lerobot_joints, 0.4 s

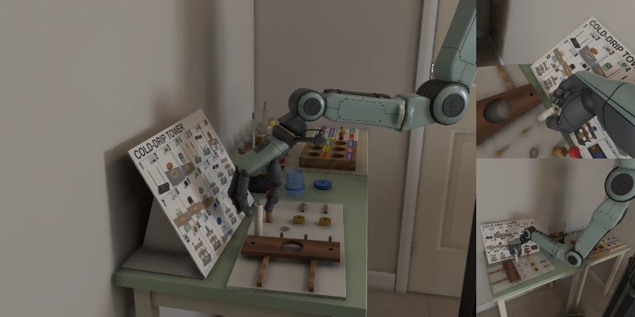R joints 9 11 87 3 -61 -5, 658 -63 87, 0 0 -100, 100 -8 0, 32, tips 19 31 149, 31 82 150, 8 82 150, -13 49 79. Torso joints 781. Base. Camera 1053 879 529, -33 -89 -30, -94 35 -1
{"j1.pos": 9.1, "j2.pos": 11.3, "j3.pos": 87.1, "j4.pos": 2.9, "j5.pos": -61.3, "j6.pos": -5.0, "grip.pos": 28, "thumb_x.pos": 19.2, "thumb_y.pos": 30.5, "thumb_z.pos": 149.0, "index_x.pos": 31.0, "index_y.pos": 81.6, "index_z.pos": 150.2, "middle_x.pos": 8.0, "middle_y.pos": 82.0, "middle_z.pos": 149.6, "ring_x.pos": -13.2, "ring_y.pos": 48.9, "ring_z.pos": 79.3, "t1.pos": 781.0, "forward.pos": 0.0, "left.pos": 0.0, "turn_left.pos": 0.0}

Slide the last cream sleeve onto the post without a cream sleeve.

{"j1.pos": 9.1, "j2.pos": 11.3, "j3.pos": 87.1, "j4.pos": 2.9, "j5.pos": -61.3, "j6.pos": -5.0, "grip.pos": 12, "thumb_x.pos": 19.3, "thumb_y.pos": 40.1, "thumb_z.pos": 149.0, "index_x.pos": 31.1, "index_y.pos": 71.7, "index_z.pos": 150.3, "middle_x.pos": 8.0, "middle_y.pos": 72.1, "middle_z.pos": 149.6, "ring_x.pos": -13.2, "ring_y.pos": 48.8, "ring_z.pos": 79.4, "t1.pos": 781.0, "forward.pos": -0.1, "left.pos": 0.0, "turn_left.pos": 0.0}
